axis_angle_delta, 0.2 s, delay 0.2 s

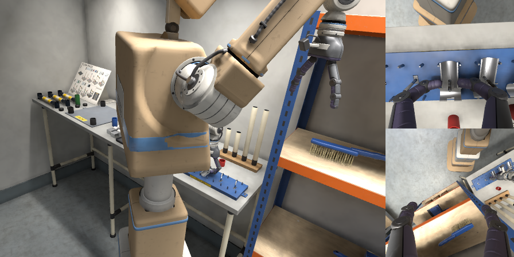R 364 -188 532, 0 0 -100, 0 100 0, 126, tips 0 -74 146, 0 74 147. L 296 212 33, 0 0 -100, -55 83 0, 26, tips 0 22 130, 0 -21 131. Base. Camera -172 -676 670, 35 85 -39, 94 -34 10

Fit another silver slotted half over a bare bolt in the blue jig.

right position: 0.0 0.0 0.0; rotation: 0.71 0.70 -0.09 0.1
left position: 0.0 0.0 -0.7; rotation: -0.59 -0.81 0.01 0.1; gripper: 1.1; thumb: 0.0 -0.5 -0.2; index: 0.0 0.9 -0.4
